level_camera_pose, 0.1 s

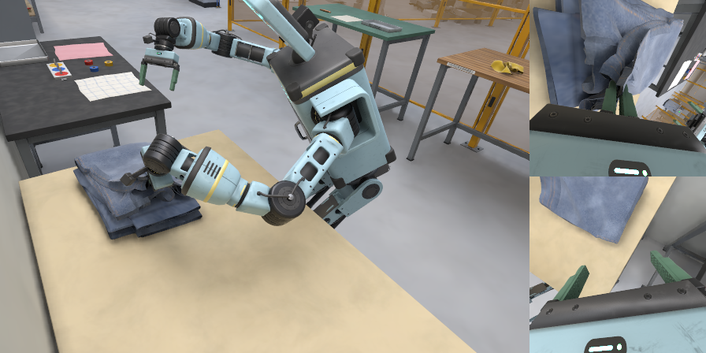R -362 505 1233, -14 83 -55, -97 -1 24, 110. L -281 605 802, -36 75 55, -41 -66 63, 7. Base. Camera 750, 4 59 81, 100 -6 0
R410626558486583445403499524110 L430651451464575555459434563007 B500500500

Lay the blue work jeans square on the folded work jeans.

L429651450464575555459434563006
